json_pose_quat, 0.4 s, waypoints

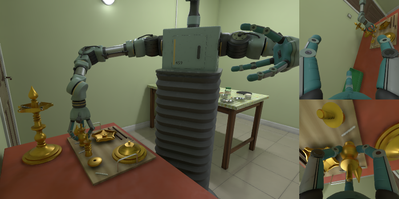R 416 -424 73, 0 0 -100, 21 -98 0, 38, tips 0 -27 145, 24 14 145, -22 13 145. L 412 223 452, 25 -96 -11, -88 -18 -43, 142, tips 0 82 147, 71 -41 147, -71 -41 147. Base. Camera 974 185 459, -88 -40 -25, -41 91 1
{"right": {"position": [0.416, -0.424, 0.073], "rotation": [0.002, -0.994, -0.107, -0.001], "gripper": 0.038, "thumb": [0.000, -0.027, 0.145], "index": [0.024, 0.014, 0.145], "middle": [-0.022, 0.013, 0.145]}, "left": {"position": [0.412, 0.223, 0.452], "rotation": [0.281, 0.472, -0.575, 0.607], "gripper": 0.142, "thumb": [0.000, 0.082, 0.147], "index": [0.071, -0.041, 0.147], "middle": [-0.071, -0.041, 0.147]}, "base": [0.000, 0.000, 0.000]}

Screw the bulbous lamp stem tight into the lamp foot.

{"right": {"position": [0.384, -0.370, 0.118], "rotation": [0.002, -0.974, -0.225, -0.001], "gripper": 0.023, "thumb": [0.000, 0.002, 0.131], "index": [-0.011, -0.006, 0.122], "middle": [0.010, -0.006, 0.122]}, "left": {"position": [0.411, 0.223, 0.453], "rotation": [0.281, 0.471, -0.575, 0.607]}}
